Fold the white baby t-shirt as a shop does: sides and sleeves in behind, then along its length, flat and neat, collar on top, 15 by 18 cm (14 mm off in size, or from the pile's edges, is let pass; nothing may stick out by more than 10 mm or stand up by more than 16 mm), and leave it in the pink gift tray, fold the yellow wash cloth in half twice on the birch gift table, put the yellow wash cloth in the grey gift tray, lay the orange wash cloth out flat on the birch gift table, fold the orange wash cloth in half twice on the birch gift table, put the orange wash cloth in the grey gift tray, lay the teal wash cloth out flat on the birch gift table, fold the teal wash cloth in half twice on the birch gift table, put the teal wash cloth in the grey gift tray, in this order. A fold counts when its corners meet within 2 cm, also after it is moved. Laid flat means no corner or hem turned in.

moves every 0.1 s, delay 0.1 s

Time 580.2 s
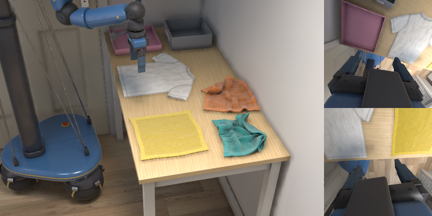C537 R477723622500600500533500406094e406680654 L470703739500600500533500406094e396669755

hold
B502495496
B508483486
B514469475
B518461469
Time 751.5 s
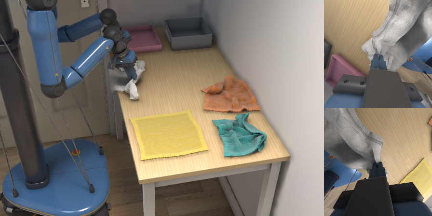C537 R469755647535593507589469468004e393729593 L460755693535593507423533446003e367729706

R492500498500499498500 L490500498500499498500
R496500499
L499500500
R500500500
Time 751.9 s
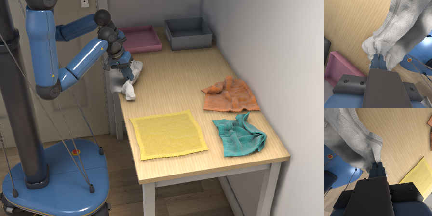C537 R467755647537593507589467468004e391729591 L458755692536593507424534445003e364728707

hold
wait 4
R500499500 L500499500
R500496500e500496500 L500496500e499496500
R500490500e500490500 L500491500e499490500
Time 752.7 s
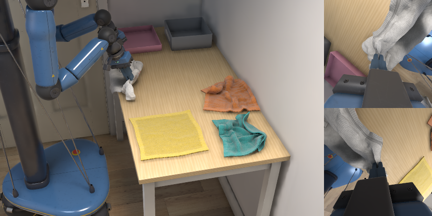C537 R467755647537593507589467468004e391729591 L458755692536593507424534445003e364728707

R500485500e500484500 L500485500e499484500
R500480500e500481500 L500480500e500481500
R500476500e501480501 L500475500e501480500
R500474500e501480501 L500474500e501480500
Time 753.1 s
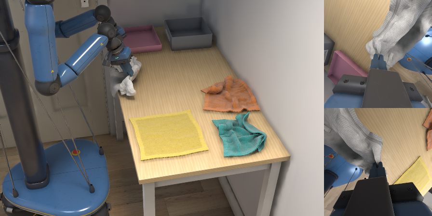C537 R467748647537593507589467468004e391722591 L458748692536593507424534445003e364722707

R500476500e501480501 L500476500e501480500
R500478500e500480500 L500479500e500480500
R500481500e499480499 L500481500e499480501
R500481500e499480499 L500481500e498479501
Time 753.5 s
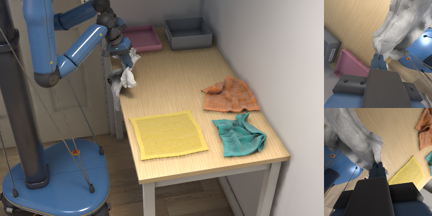C537 R467737647537593507589467468004e391711592 L458737692536593507424534445003e365711707

R500480500e499479499 L499480500e499479501
R500479500e500479500 L499479500e499479500
R500479500e500479500 L500479500e499479500
R500479500e500479499 L500479500e500479500
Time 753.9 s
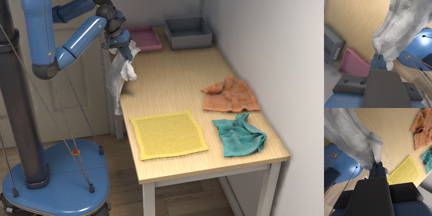C537 R467729647537593507589467468004e391704592 L458729692536593507424534445003e364704707

R500478500e500479500 L500478500e500479500
R500479500e499479499 L500479500e499479500
R500479500e500479499 L500479500e499479500
R499479500e499479499 L500479500e499479500
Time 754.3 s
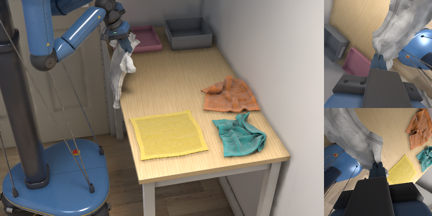C537 R467719647537593507589467468004e391695592 L458719692536593507424534445003e365694707

R500479500e500479500 L500479500e499479500
R500481500e499479499 L500481500e499479501
R500485500e498479498 L500486500e497479501
R500491500e498486498 L500491500e497486501
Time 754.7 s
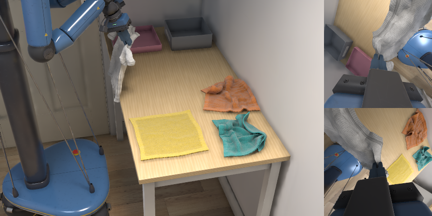C537 R467711647537593507589467468004e391685592 L458711692536593507424534445003e364685707

hold
hold
hold
hold
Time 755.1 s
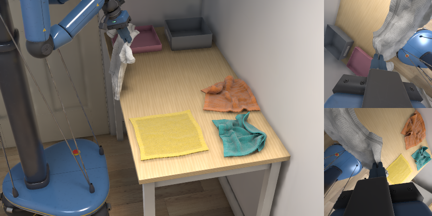C537 R467709647537593507589467468004e391682591 L458709692536593507424534445003e364681707

hold
hold
hold
hold
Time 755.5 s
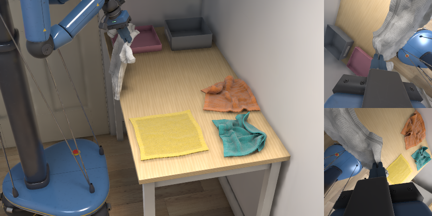C537 R467708647537593507589467468004e391682591 L458708692536593507424534445003e364681707

hold
hold
R503502500 L503502500
R506505501 L506505501
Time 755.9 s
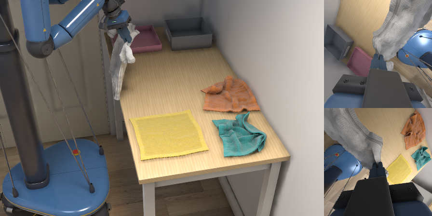C537 R467709647537593507589467468004e391682591 L458709692536593507424534445003e364681707

R510508502500500501500 L510509502500500501500
R513511503500500502500 L513511503500500502500
R516514503499500502500 L516513503500500502500
R517515504499500502500 L517515503499500502500
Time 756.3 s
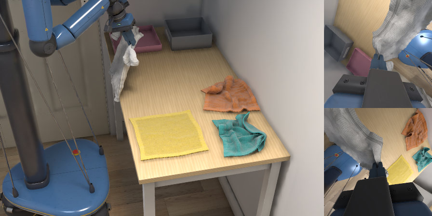C537 R472713648535594507590469468004e393682594 L463713693534594507423533445003e367682706

R517515504500500502500 L517515503499500502500
R516515503500500502500 L516515503500500502500
R516516503499500502500 L516516503500500502500
R516516503499500503500 L516516503500500502500
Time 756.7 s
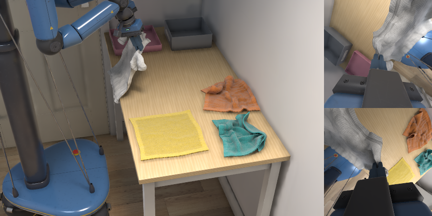C537 R480721650531595506591472469004e400682599 L471721695531595506422529445003e376682704

R515516503500500503500 L515516504499500503500
R515516503500500503500 L515516504499500503500
R515517503499500503500 L515517503499500503500
R515517503499500503500 L515518503499500503500
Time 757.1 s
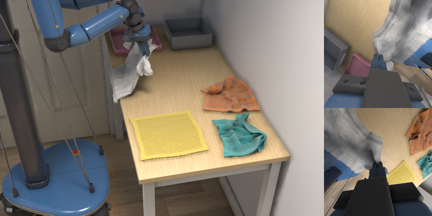C537 R487729651526596505592477469004e406682603 L478729696526596505421525445003e384682703

R514517503499500503500 L515517503500500503500
R514517503499500503500 L514517503500500503500
R514518503500500504500 L514517503499500504500
R514518503500500504500 L514517503499500504500
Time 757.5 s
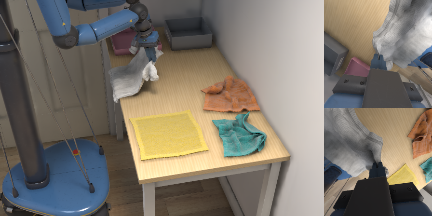C537 R493736652522598504593481469004e411681606 L484736697522597505419521444003e390682702

R515517503499500503500 L515517503499500503500
R515517503499499503500 L514518503499500503500
R514517503499499503500 L514517503499500503500
R514517503499500503500 L514517503500500504500
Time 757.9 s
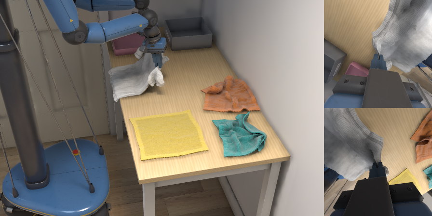C537 R500745653516599503594486470004e422678612 L491745699516599503418515444003e402679702

R513516503500500503500 L513516503500500503500
R512514502500500503500 L512514503499500503500
R509511501499500502500 L508511502
R505507501499500502500 L506507501500500501500
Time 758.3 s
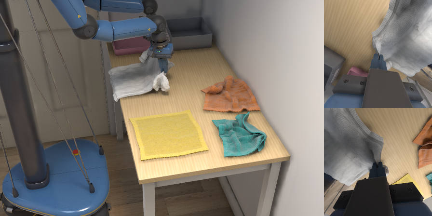C537 R505751654511599502595490470004e429676615 L496751700511599502418511444003e410676702

R502503501500500501500 L502503500
hold
hold
hold
